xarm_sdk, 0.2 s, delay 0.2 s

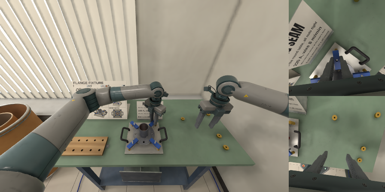R 488 -339 294, 0 0 -100, 0 -100 0, 70. L 573 -64 222, 0 0 -100, -70 -71 0, 22. Base. Head 0 35. Camera 144 -2 748, 81 0 -58, 0 -100 0
right.set_servo_cartesian([488.3, -338.8, 293.6, -179.8, 0.0, -0.1])
right.set_gripper_position(464)
left.set_servo_cartesian([572.9, -63.6, 222.0, -179.8, -0.1, -44.7])
left.set_gripper_position(144)
base.move(0.0, 0.0, 0.0)
head.move(0.0, 35.4)

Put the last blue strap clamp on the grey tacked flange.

right.set_servo_cartesian([488.4, -338.8, 293.7, -179.8, 0.0, -0.1])
left.set_servo_cartesian([572.8, -62.9, 211.0, -179.8, -0.1, -44.7])
left.set_gripper_position(0)
base.move(0.0, -0.1, 0.0)
